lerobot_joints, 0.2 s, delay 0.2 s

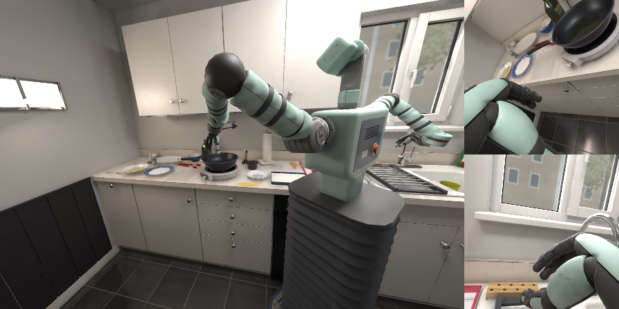R joints -53 113 -82 100 -11 -125 -57, -56 -709 265, 73 -17 -66, 15 -91 40, 26, tips 13 20 104, 18 59 105, 4 58 105. L joints -10 123 8 123 101 -47 60, 395 360 333, 0 0 -100, -100 0 0, 81, tips 13 10 103, 18 -89 104, 3 -89 105. Torso joints 431. Base. Camera -273 699 527, 80 -54 -28, -57 -82 -5
{"right_j1.pos": -53.3, "right_j2.pos": 112.5, "right_j3.pos": -81.8, "right_j4.pos": 99.6, "right_j5.pos": -10.9, "right_j6.pos": -125.3, "right_j7.pos": -56.6, "right_grip.pos": 32, "right_thumb_x.pos": 12.8, "right_thumb_y.pos": 20.4, "right_thumb_z.pos": 104.4, "right_index_x.pos": 17.6, "right_index_y.pos": 58.9, "right_index_z.pos": 105.1, "right_middle_x.pos": 3.6, "right_middle_y.pos": 58.1, "right_middle_z.pos": 104.8, "left_j1.pos": -10.3, "left_j2.pos": 123.3, "left_j3.pos": 8.2, "left_j4.pos": 123.5, "left_j5.pos": 100.6, "left_j6.pos": -47.2, "left_j7.pos": 60.5, "left_grip.pos": 100, "left_thumb_x.pos": 12.8, "left_thumb_y.pos": 10.3, "left_thumb_z.pos": 103.3, "left_index_x.pos": 17.8, "left_index_y.pos": -89.0, "left_index_z.pos": 104.3, "left_middle_x.pos": 3.4, "left_middle_y.pos": -89.5, "left_middle_z.pos": 105.3, "t1.pos": 430.7, "forward.pos": 0.0, "left.pos": 0.0, "turn_left.pos": 0.0}

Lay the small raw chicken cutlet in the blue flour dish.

{"right_j1.pos": -52.7, "right_j2.pos": 96.0, "right_j3.pos": -50.9, "right_j4.pos": 104.7, "right_j5.pos": 9.2, "right_j6.pos": -120.5, "right_j7.pos": -44.3, "right_grip.pos": 32, "right_thumb_x.pos": 12.9, "right_thumb_y.pos": 20.5, "right_thumb_z.pos": 104.4, "right_index_x.pos": 17.5, "right_index_y.pos": 58.9, "right_index_z.pos": 105.1, "right_middle_x.pos": 3.7, "right_middle_y.pos": 57.9, "right_middle_z.pos": 104.8, "left_j1.pos": -10.3, "left_j2.pos": 123.3, "left_j3.pos": 8.2, "left_j4.pos": 123.5, "left_j5.pos": 100.6, "left_j6.pos": -47.2, "left_j7.pos": 60.5, "left_grip.pos": 100, "left_thumb_x.pos": 12.8, "left_thumb_y.pos": 10.3, "left_thumb_z.pos": 103.3, "left_index_x.pos": 17.8, "left_index_y.pos": -89.0, "left_index_z.pos": 104.3, "left_middle_x.pos": 3.4, "left_middle_y.pos": -89.5, "left_middle_z.pos": 105.3, "t1.pos": 430.7, "forward.pos": 0.0, "left.pos": 0.0, "turn_left.pos": 0.0}
